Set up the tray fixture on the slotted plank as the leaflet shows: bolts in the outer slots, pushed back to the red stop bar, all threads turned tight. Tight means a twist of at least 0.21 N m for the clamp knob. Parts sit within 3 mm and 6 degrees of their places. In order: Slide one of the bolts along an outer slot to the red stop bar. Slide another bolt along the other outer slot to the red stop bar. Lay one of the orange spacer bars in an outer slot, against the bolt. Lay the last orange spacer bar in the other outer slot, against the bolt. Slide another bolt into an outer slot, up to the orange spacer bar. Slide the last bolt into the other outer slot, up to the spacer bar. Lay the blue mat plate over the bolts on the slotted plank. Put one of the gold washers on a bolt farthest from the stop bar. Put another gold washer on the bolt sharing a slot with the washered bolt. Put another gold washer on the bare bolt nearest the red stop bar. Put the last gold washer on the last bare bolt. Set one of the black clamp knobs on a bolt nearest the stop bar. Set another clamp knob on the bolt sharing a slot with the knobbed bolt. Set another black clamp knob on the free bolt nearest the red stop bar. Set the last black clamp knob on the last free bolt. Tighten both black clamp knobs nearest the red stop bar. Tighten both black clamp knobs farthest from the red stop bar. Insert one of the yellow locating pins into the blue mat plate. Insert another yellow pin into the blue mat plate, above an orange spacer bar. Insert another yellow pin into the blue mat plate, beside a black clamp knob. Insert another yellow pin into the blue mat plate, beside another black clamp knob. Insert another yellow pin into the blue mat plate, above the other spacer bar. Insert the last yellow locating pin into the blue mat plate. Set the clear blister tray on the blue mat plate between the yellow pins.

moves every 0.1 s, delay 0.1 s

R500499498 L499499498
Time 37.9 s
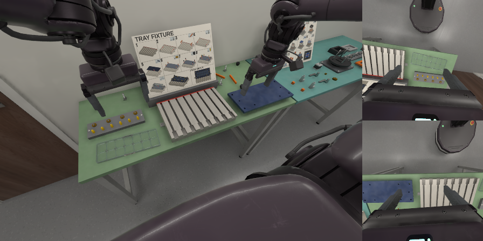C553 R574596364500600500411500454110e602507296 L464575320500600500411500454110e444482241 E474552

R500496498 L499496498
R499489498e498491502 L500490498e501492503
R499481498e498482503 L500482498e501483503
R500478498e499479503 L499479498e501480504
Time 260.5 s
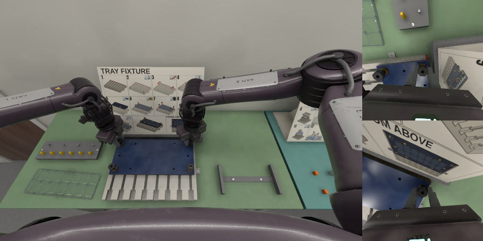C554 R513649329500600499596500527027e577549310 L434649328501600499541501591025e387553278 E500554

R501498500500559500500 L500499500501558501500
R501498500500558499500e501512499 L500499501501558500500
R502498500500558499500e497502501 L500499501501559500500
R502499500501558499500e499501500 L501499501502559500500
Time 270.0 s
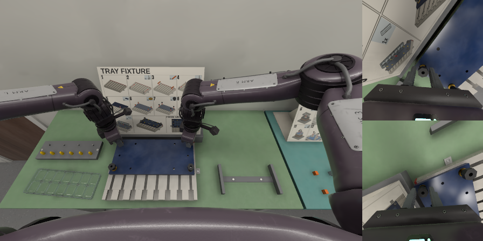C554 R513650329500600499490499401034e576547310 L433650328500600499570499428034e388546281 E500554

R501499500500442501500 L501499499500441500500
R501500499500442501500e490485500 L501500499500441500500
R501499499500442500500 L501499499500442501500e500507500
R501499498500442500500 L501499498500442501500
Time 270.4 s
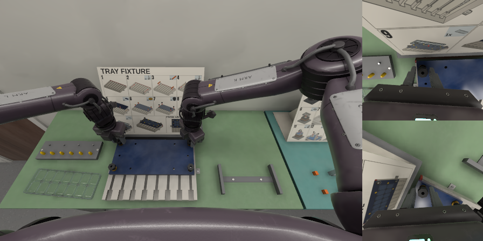C554 R513649329500600499571499430034e572538310 L433649328500600499599500510034e387549279 E500554

R501498499500442501500 L501498499500442501500
R501499499500442501500e487482498 L501499499500442501500
R501499499500442501500 L501499499500442501500e501505501
R501500499501441500500e494496500 L501499499500442500500
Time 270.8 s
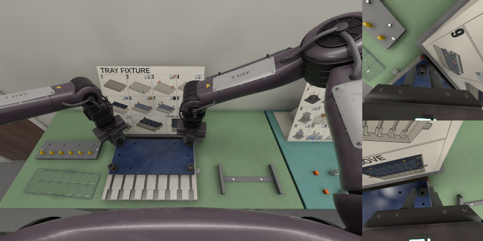C554 R513649329500600499599500512034e567530309 L433649328500600499554501584034e387552279 E500554

R501500499501442500500e502505501 L501500499500442500500
R502500499500442500500e502505501 L501499499500441501500
R501499499500442501500e499500500 L502499499500441501500
R501499499500442501500e498499500 L501499499500442500500
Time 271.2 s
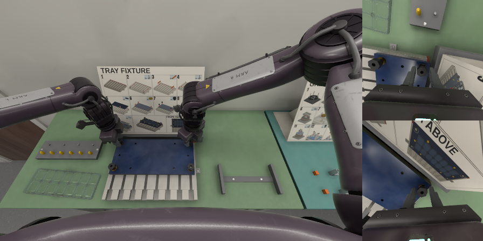C554 R513649329500600500543500590034e567531309 L434649328500600499457501590034e387554278 E500554

R500499498500441500500e499503501 L500499498500442500500
R500499498500441500500e498503501 L501499499500442501500
R501500499500444500466e498500500 L501500498500444501466
R502499500500454500500e501504501 L502499499500454500500
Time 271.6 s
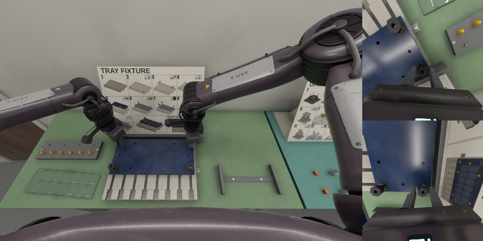C554 R513649329500600500459500591034e567531309 L434649328500600499404500527034e386557277 E500554

R501499499500467500500 L501499499500467500500
R501500499500483500500 L501499499500483500500
R501500499500495500500 L501499499500495500500
hold
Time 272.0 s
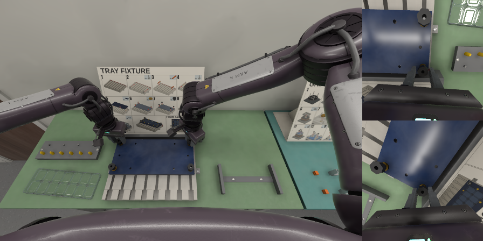C554 R513649329500600500440501580026e567531309 L434649328500600499400500505034e386558277 E500554

hold
hold
hold
hold
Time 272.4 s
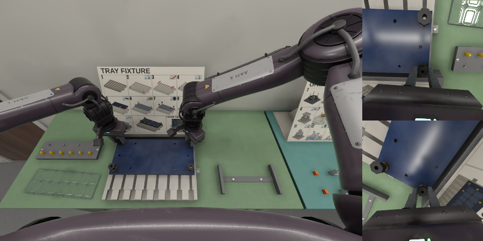C554 R513649329500600499440501580026e567531309 L434649328500600499400500505026e386558277 E500554

R501499499500525500500 L501499499500525500500
R501499499500550500500 L501499499500550500500e502495504
R501500499500557500500 L500499499501557500500
R501500499501558500500 L500499499501558500500
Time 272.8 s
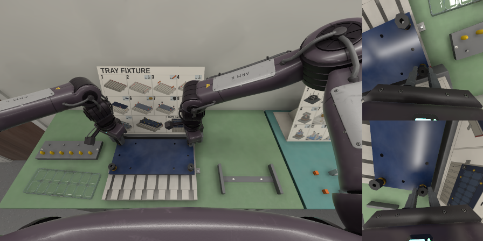C554 R513649329500600499506501600026e571537310 L434649328501600499427501569026e386556277 E500554

R501499499501559500500 L500499499501558500500e504494506
R501499500501559500500 L500499500501558501500
R501500500500558500500 L500499500501559501500
R501500500500558500500 L500499500501559500500
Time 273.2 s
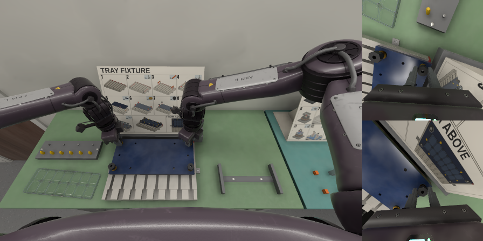C554 R513649329500600499575501566026e575545310 L434649328501600499497501600026e387553279 E500554

R501500501501558500500e504514499 L500499500501558500500e503492505
R501500501501559499500 L500499501501558500500
R502499501501559499500 L500499501501559500500
R502500500501559500500 L500499501501559500500
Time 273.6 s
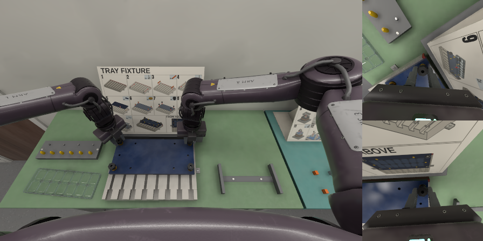C554 R513649329500600499598500482026e578552310 L434649328501600498577500564026e387551280 E500554

R502500500500558500500e500506500 L501500501502558500500
R502500500500558499500e496501501 L501500501502558500500
R502500500500558499500e497498501 L501499501501559500500
R502500500500558499500e497500501 L501499501501558500500
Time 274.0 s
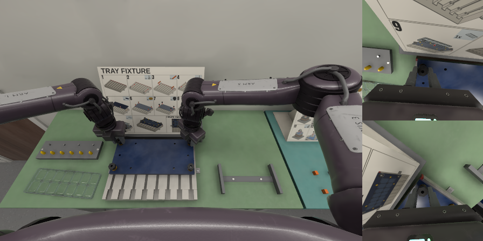C554 R513649329500600499547500412026e579553309 L434649328500600499598500480026e388548281 E500554

R502500500500558499500e498499501 L501499501501558500500e503492505
R503500499500559499500e499502500 L502499501501559499500
R503500499500558499500e497499501 L502499501501558499500
R503500499500556499510e497499501 L502499501501556500510
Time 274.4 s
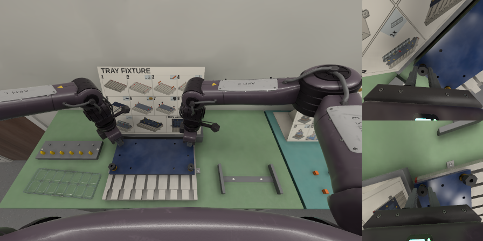C554 R513649329500600499461499408026e579553309 L433649328500600499546499411026e389545281 E500554

R502500499500546499508 L502499501501546500508
R502499499500533499500e496497501 L502499500501533499500
R502499499501517500500 L502499500501518499500
R501500498501505500500
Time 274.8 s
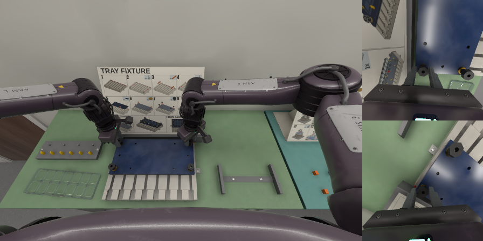C554 R513650329500600500420500440036e579553309 L433650328500600499496499400036e389543281 E500554

hold
hold
L501499499
hold
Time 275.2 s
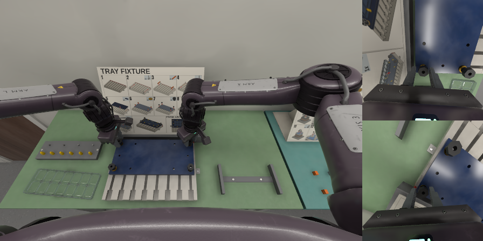C554 R513650329500600500420500440034e579553309 L433650328501600500495500400034e389543281 E500554

hold
R501499499500475500500e495492502 L501499499500475501500
R501499499500450500500 L501499499500451501500
R501499499500442500500e493484502 L501499498500443500500e501507501
R501499499500442500500 L501499499500441500500
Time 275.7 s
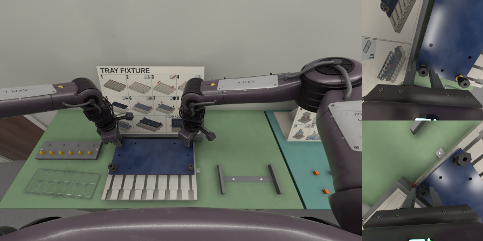C554 R513649329500600500468500405034e577547309 L434649328500600499552499415034e388545281 E500554

R501499499500442500500 L500499499500441500500
R501499499500441501500e490484501 L500500498500442501500
R501499499500441501500 L501499499500442501500
R501500499500442500500 L502499500500442500500
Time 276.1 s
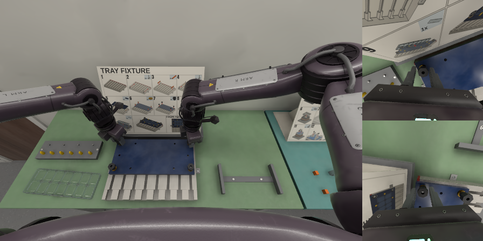C554 R513650329500600499545500410034e574541310 L433650328500600499597500477034e388549280 E500554

R501500498500442500500e489484499 L501500499500442500500
R501499499500442501500 L500499498500441501500e500507500
R501499499500442500500 L501499498500442501500
R501499499501442500500 L502498499500442501500
